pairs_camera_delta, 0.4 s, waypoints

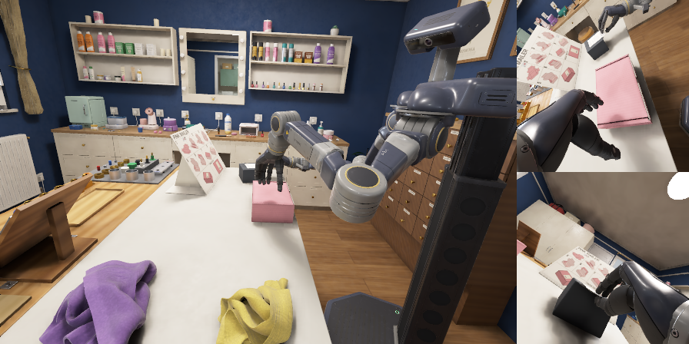R 38 -38 1299, -88 46 -7, -40 -83 -40, 1, tips 15 37 124, 21 53 126, 4 54 125, -13 51 122, -27 51 109. L 51 42 833, 1 98 19, 37 18 -91, 90, tips 15 6 124, 21 -99 125, 4 -99 125, -12 -100 122, -28 -99 105. Base. Camera 1251, 5 -95 -32

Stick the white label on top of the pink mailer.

R: position x=+0 y=+1 z=+0 rotation rx=-0.1 ry=+0.1 rz=-0.1 grip=-1 thumb thumb_x=+2 thumb_y=+16 thumb_z=-6 index index_x=-1 index_y=-11 index_z=-4 middle middle_x=+1 middle_y=-6 middle_z=-2 ring ring_x=+0 ring_y=-4 ring_z=-1 little little_x=+0 little_y=-2 little_z=+0 | L: position x=+0 y=+0 z=+0 grip=+1 thumb thumb_x=+0 thumb_y=+0 thumb_z=+0 index index_x=+0 index_y=+0 index_z=+0 middle middle_x=+0 middle_y=+0 middle_z=+0 ring ring_x=+0 ring_y=+0 ring_z=+0 little little_x=+0 little_y=-1 little_z=-1 | base forward=+0 left=+0 turn_left=+0.0
